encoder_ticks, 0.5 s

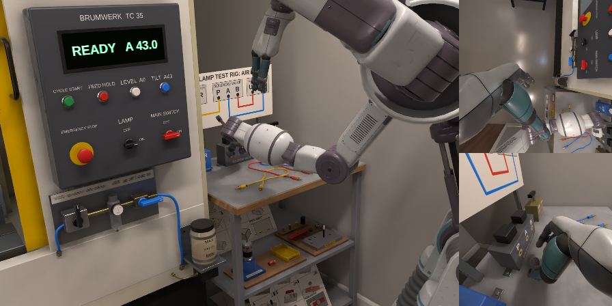R joints 42 13 10 74 -40 -83 117, 770 -608 65, 51 -32 -80, -52 -86 1, 16, tips 24 33 135, 26 84 135, 9 54 93. L joints 141 34 -96 136 -73 74 14, 427 -56 517, 24 -70 -68, -12 -71 69, 119, tips 21 14 152, 30 -130 154, 6 -130 154. Torso joints 539. Base. Camera 25 1103 645, 40 -87 -29, -91 -40 -5
2520,2194,2163,2888,1587,1100,3381,16,24,33,135,26,84,135,9,54,93,3658,2439,950,3591,1214,2891,2206,119,21,14,152,30,-130,154,6,-130,154,539,0,0,2048

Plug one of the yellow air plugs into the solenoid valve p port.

2375,2223,2157,3110,1757,1176,3183,17,24,32,134,26,84,136,9,54,93,3658,2438,950,3591,1214,2891,2207,119,21,13,152,30,-130,154,6,-130,154,539,0,0,2048
